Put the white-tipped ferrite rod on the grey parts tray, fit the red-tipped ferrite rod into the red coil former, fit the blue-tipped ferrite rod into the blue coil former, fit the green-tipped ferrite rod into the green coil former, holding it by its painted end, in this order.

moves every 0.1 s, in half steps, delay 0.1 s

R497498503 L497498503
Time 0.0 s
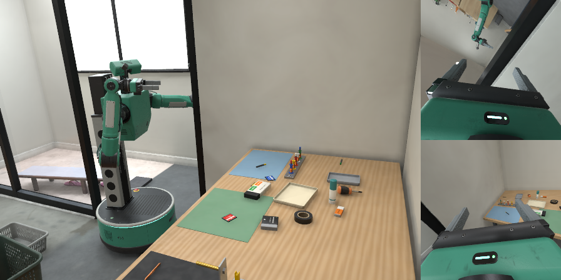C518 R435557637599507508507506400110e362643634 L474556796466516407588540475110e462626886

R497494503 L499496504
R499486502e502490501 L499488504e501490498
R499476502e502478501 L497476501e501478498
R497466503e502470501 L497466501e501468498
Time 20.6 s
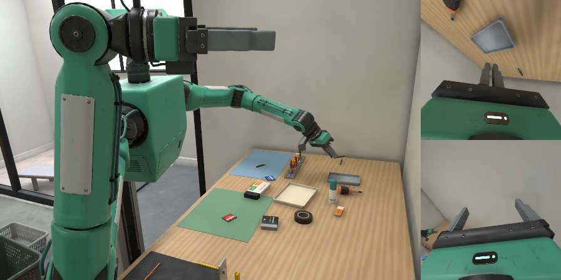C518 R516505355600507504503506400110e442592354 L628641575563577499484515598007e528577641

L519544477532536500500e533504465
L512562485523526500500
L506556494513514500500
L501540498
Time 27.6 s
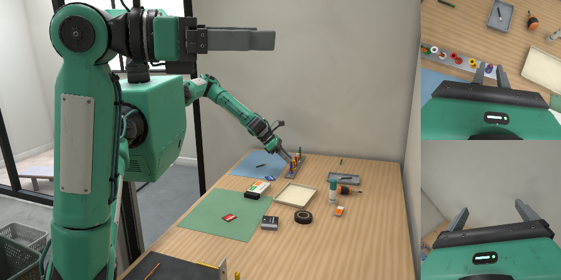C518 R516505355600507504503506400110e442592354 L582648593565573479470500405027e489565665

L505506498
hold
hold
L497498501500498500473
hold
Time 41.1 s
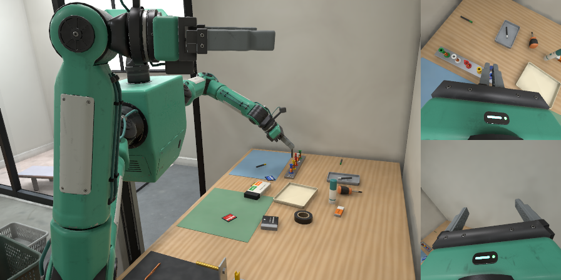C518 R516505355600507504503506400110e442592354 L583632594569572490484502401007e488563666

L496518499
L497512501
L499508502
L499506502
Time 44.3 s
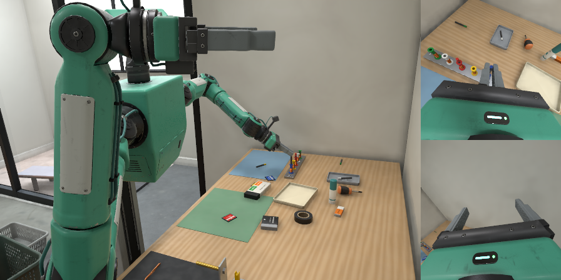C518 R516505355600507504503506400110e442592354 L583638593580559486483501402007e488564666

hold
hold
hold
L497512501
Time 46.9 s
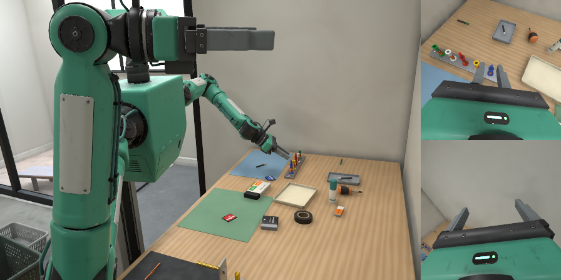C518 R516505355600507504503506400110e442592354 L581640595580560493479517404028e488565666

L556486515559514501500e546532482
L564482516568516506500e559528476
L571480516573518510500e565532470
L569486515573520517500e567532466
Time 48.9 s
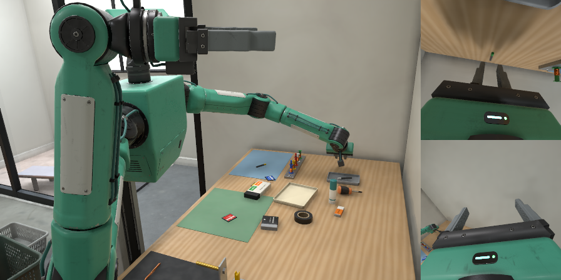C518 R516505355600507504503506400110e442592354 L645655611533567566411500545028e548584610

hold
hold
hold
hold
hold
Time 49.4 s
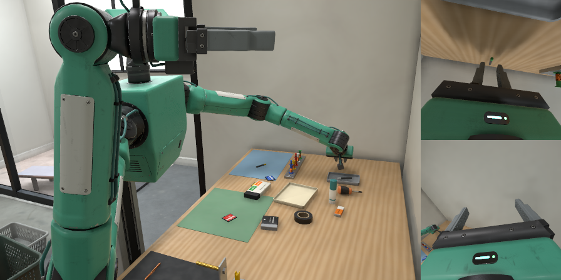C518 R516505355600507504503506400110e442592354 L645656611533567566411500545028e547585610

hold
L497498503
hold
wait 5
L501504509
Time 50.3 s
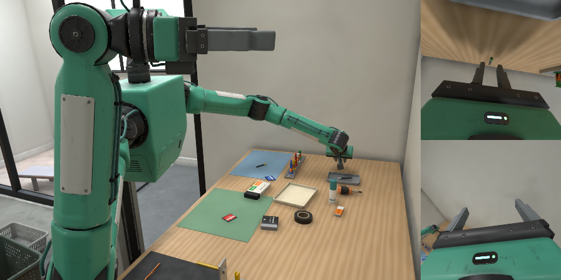C518 R516505355600507504503506400110e442592354 L645657611534567566411500545028e547585610

L507512517
L510518525
L512520527
L509518524
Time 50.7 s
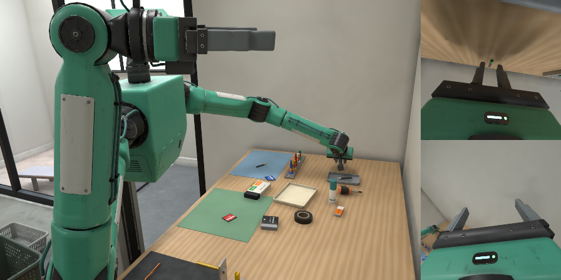C518 R516505355600507504503506400110e442592354 L648661616533567566411499545028e548587608

L505514517
hold
L499500504
L497498501501500498472
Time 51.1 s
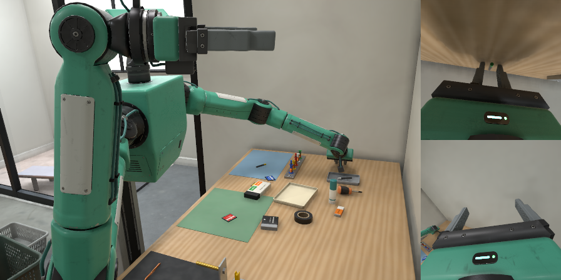C518 R516505355600507504503506400110e442592354 L648662618533567566411500545028e548589607

L497500501
hold
hold
hold
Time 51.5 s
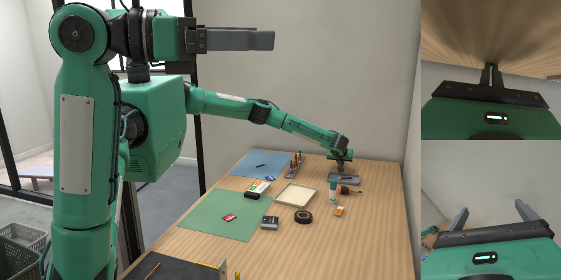C518 R516505355600507504503506400110e442592354 L648662618534567567411500545006e548589607

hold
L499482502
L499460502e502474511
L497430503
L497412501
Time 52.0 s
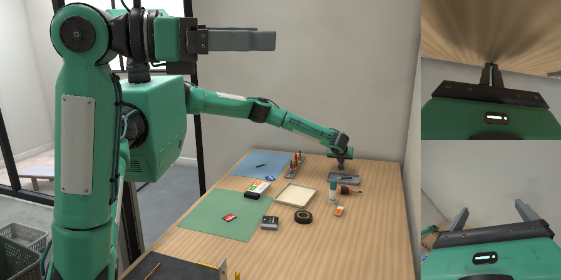C518 R516505355600507504503506400110e442592354 L649654618534567566411500546006e548584611

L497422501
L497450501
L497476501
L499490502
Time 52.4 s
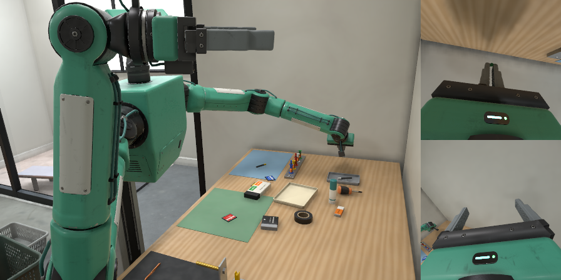C518 R516505355600507504503506400110e442592354 L648643618534567566411500545006e547578615

L499496502
hold
L497498501498500499500
L492498504496496494500
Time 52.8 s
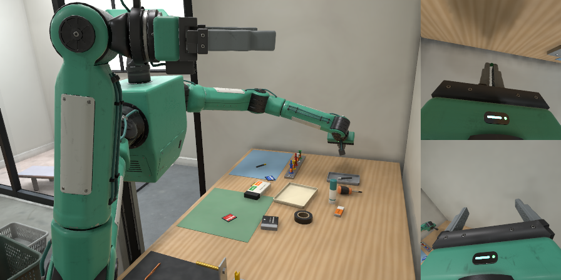C518 R516505355600507504503506400110e442592354 L648642618534567566411500545006e547578615

L487496506490492486500
L478490509481486474500
L467486516472478465500
L459484520461470459500
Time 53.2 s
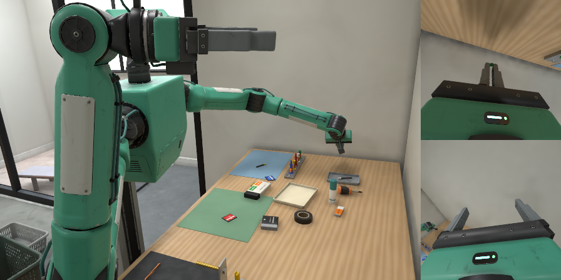C518 R516505355600507504503506400110e442592354 L644641620539569561409522534006e541577625

L455484520456466455500e448494571
L455484520452462456500e445492568
L453484520450462460500
L450482521449462463500
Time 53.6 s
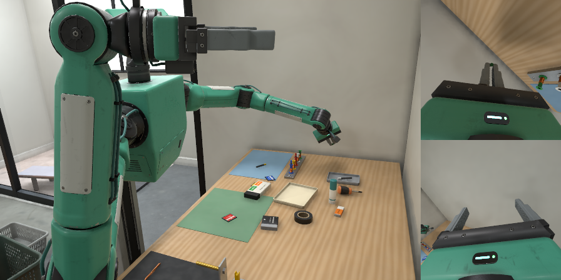C518 R516505355600507504503506400110e442592354 L634637624548574548418557495007e528576641

L450482521446460466500
L450482521445458470500
L450484521445456475500
L449484520444456478500
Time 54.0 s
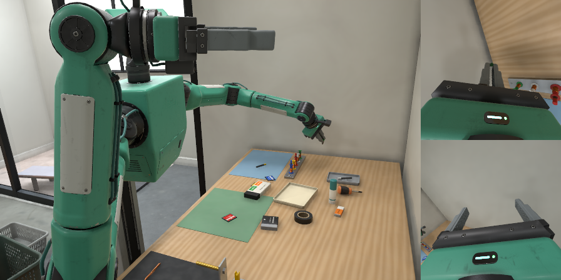C518 R516505355600507504503506400110e442592354 L624634628553578533442562447007e514574653

L447484520443456480500
L447482520444454485500
L449482520444452489500
L451484519448454492500
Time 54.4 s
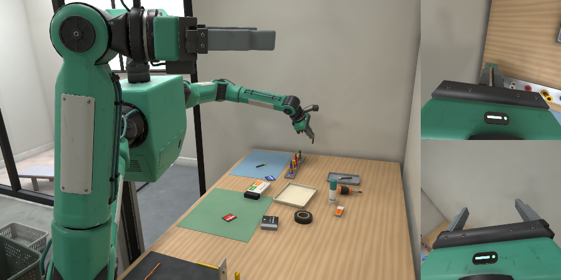C518 R516505355600507504503506400110e442592354 L613630632554582518474536410006e500568661

L456486517455460495500
L463490515465468498500
L469496510470472500500
L476510509476478502500
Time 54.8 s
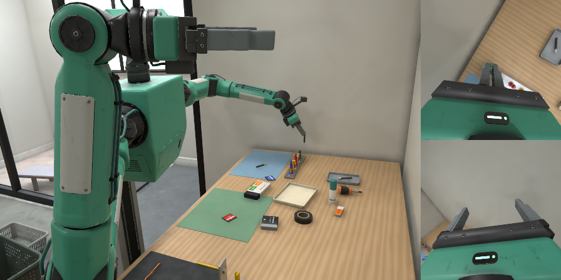C518 R516505355600507504503506400110e442592354 L605628635553585509498512401006e491563665

L480524508480482502500
L488530504489490501500
L495526502
L498520499
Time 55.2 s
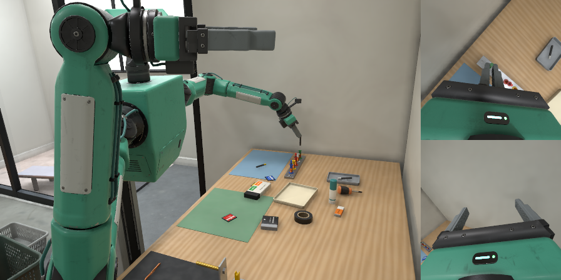C518 R516505355600507504503506400110e442592354 L602634636551586505509500400006e490563665

L498512499
L498506499
L497504501
L498504499
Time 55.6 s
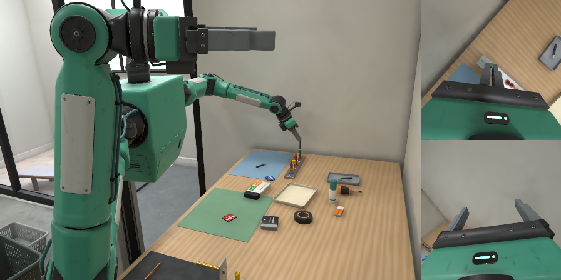C518 R516505355600507504503506400110e442592354 L602637636551586505509500400006e490564665

L498502499
hold
hold
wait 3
L498496499
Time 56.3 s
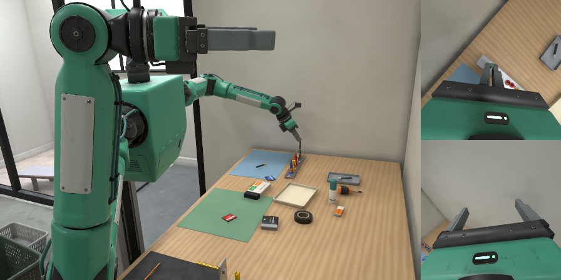C518 R516505355600507504503506400110e442592354 L602637636551586505509500400006e490564665

hold
L498498499
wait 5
L498502499
L497504501
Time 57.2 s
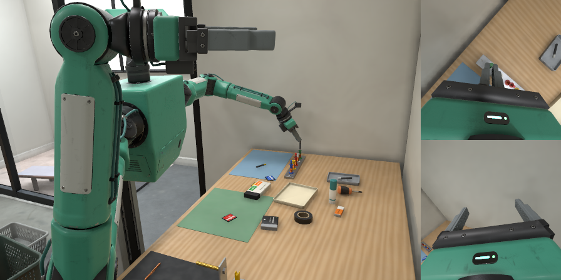C518 R516505355600507504503506400110e442592354 L602637636551586505509500400006e490564665

L497506501
L497506501
L498506499
L498504499
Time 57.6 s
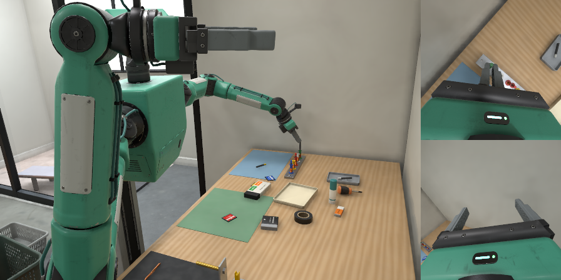C518 R516505355600507504503506400110e442592354 L602639636551586505509500400006e491564665

L498502499
hold
hold
L497512501
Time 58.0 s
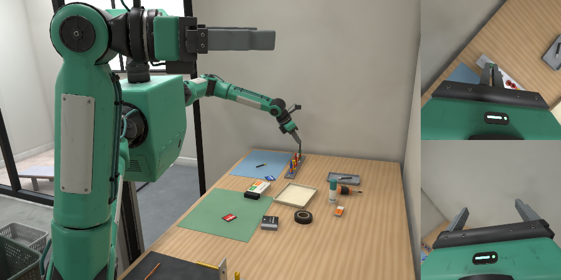C518 R516505355600507504503506400110e442592354 L602640636551586505509500400006e491564665

L497526501
L498534499
L498534499
L498526499
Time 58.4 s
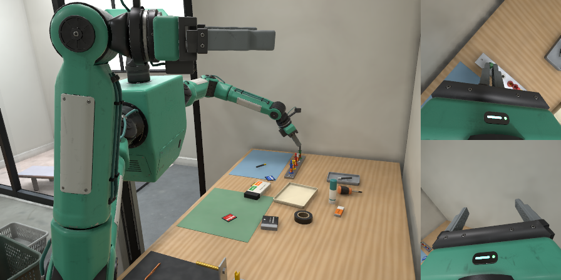C518 R516505355600507504503506400110e442592354 L602646636551586505509500400006e492566664

L497516501
L497506501
hold
hold
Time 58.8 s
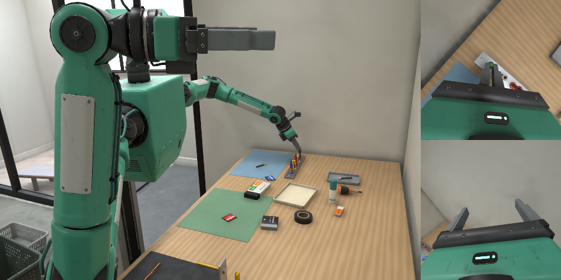C518 R516505355600507504503506400110e442592354 L602649636551586505509500400006e493567664

hold
L498500499499500502522
hold
hold
hold
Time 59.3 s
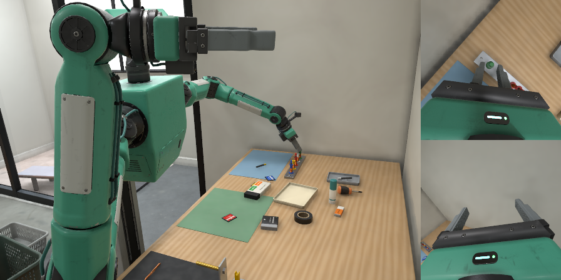C518 R516505355600507504503506400110e442592354 L602649636550586505509500400028e493567664

L496488501
L489476501
L481452500
L472422497
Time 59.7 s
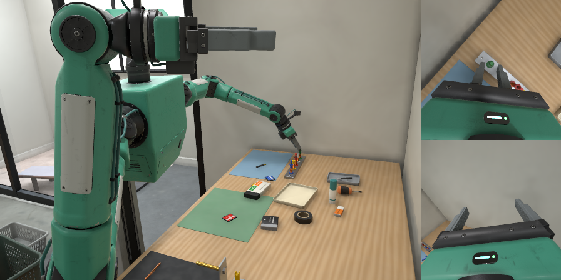C518 R516505355600507504503506400110e442592354 L600644636551586505509500400028e490564665

L467400497
L469394498
L475410498
L484438499500500500500
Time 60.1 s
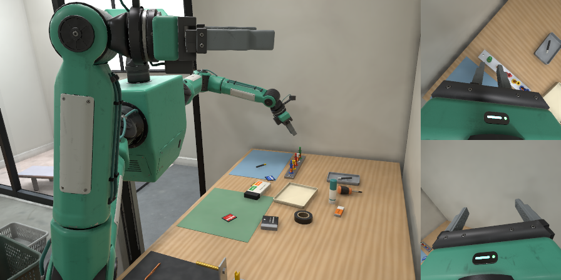C518 R516505355600507504503506400110e442592354 L594623636551586505509500400028e481557667

L492466499
hold
hold
hold
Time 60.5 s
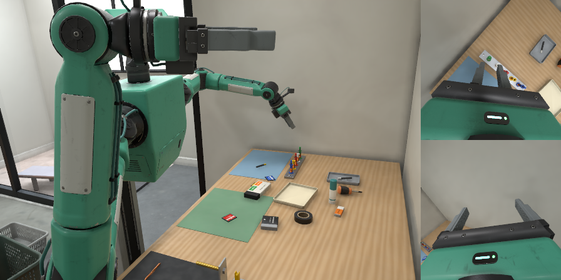C518 R516505355600507504503506400110e442592354 L593619635551586505509500400028e480556668

hold
hold
hold
L498498499
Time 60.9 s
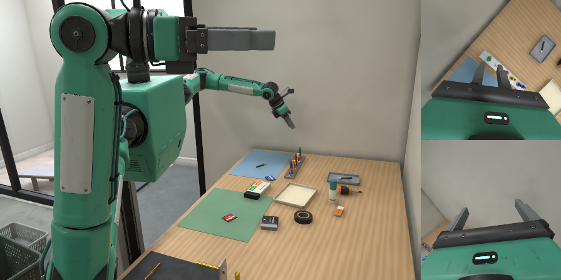C518 R516505355600507504503506400110e442592354 L593619636551586505509500400028e480556668

hold
hold
hold
hold
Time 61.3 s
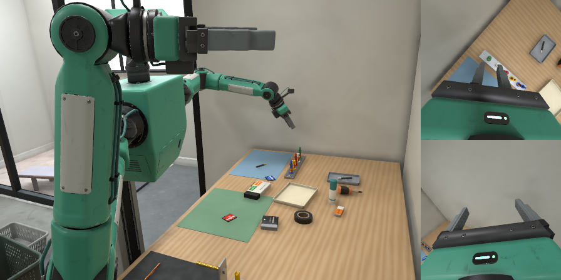C518 R516505355600507504503506400110e442592354 L593619635551586505509500400028e480556668

done
